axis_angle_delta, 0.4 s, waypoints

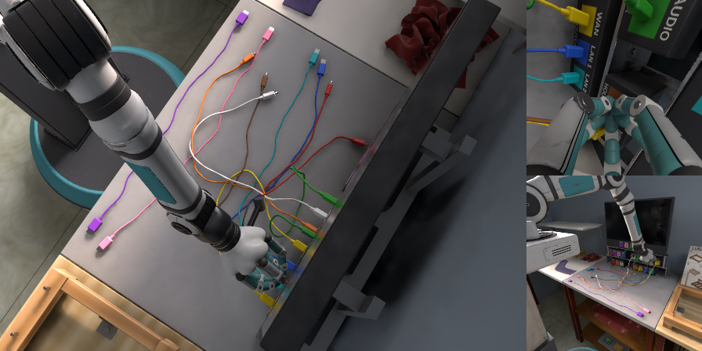R 753 -183 144, 76 -3 -65, 50 -61 61, 3, tips 0 -13 147, 5 -4 143, 2 6 142, -9 6 145, -19 -2 146. Base. Camera 748 -244 1274, -11 19 -98, 85 53 1

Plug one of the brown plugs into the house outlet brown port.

position: 0.4 -0.1 0.0; rotation: -0.16 -0.99 0.02 0.5; gripper: 0.9; thumb: 0.2 2.2 -1.5; index: -1.8 0.8 -1.4; middle: -0.9 -1.5 -1.2; ring: 1.6 -1.6 -1.6; little: 2.0 -0.4 -1.0
base: 0.0 0.0 0.0
